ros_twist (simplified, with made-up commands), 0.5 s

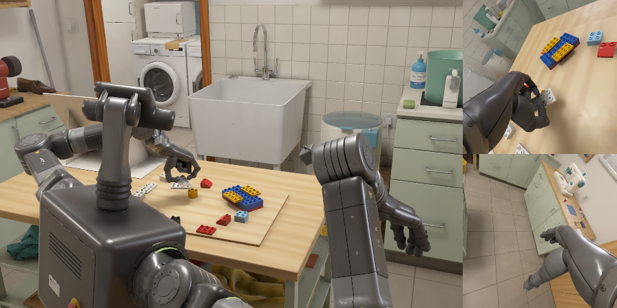R 329 -405 233, 0 0 -100, 98 -20 0, 96, tips 15 -12 123, 21 106 124, 4 106 125, -13 107 122, -28 104 102. L 461 363 68, 0 0 -100, -96 27 0, 16, tips 17 -25 107, 17 -67 108, 6 -45 63, -10 -42 56, -22 -41 51. Base. Camera -295 -776 687, 60 71 -36, 76 -65 -3

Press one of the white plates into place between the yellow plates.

right_twist: {linear: {x: 0.002, y: -0.002, z: -0.001}, angular: {x: 0.00, y: 0.00, z: 0.00}}
right_gripper: {position: 0.096}
right_thumb: {thumb_x: 0.000, thumb_y: 0.000, thumb_z: 0.000}
right_index: {index_x: 0.000, index_y: 0.000, index_z: 0.000}
right_middle: {middle_x: 0.000, middle_y: 0.000, middle_z: 0.000}
right_ring: {ring_x: 0.000, ring_y: 0.000, ring_z: 0.000}
right_little: {little_x: 0.000, little_y: 0.000, little_z: 0.000}
left_twist: {linear: {x: 0.172, y: -0.196, z: -0.002}, angular: {x: 0.00, y: 0.00, z: 0.23}}
left_gripper: {position: 0.001}
left_thumb: {thumb_x: 0.000, thumb_y: 0.000, thumb_z: 0.000}
left_index: {index_x: 0.000, index_y: 0.000, index_z: 0.000}
left_middle: {middle_x: 0.000, middle_y: 0.000, middle_z: 0.000}
left_ring: {ring_x: 0.000, ring_y: 0.000, ring_z: 0.000}
left_little: {little_x: 0.000, little_y: 0.000, little_z: 0.000}
cmd_vel: {linear: {x: 0.000, y: 0.000}, angular: {z: 0.000}}
